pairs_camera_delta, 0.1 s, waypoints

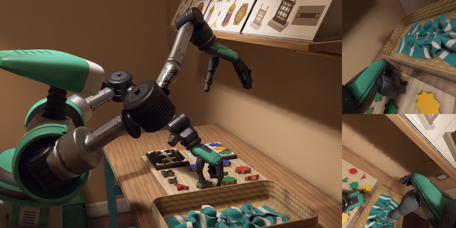R 160 -81 1402, 6 97 23, 98 -11 20, 96, tips 15 -12 123, 21 106 124, 4 106 125, -13 107 122, -28 104 102. L 128 229 1555, 7 97 23, -93 -2 37, 13, tips 15 -27 124, 15 -67 126, 6 -44 75, -10 -40 66, -22 -39 59. Base. Camera 636, -6 -97 -23

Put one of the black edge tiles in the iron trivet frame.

R: position x=+0 y=+0 z=+0 rotation rx=+0.0 ry=+0.1 rz=-0.1 | L: position x=+0 y=+7 z=+2 rotation rx=-0.1 ry=+0.0 rz=-0.2 grip=+1 thumb thumb_x=+0 thumb_y=+0 thumb_z=+0 index index_x=+0 index_y=+0 index_z=+0 middle middle_x=+0 middle_y=+0 middle_z=+0 ring ring_x=+0 ring_y=+0 ring_z=+0 little little_x=+0 little_y=+0 little_z=-1 | base forward=+1 left=+0 turn_left=+0.0
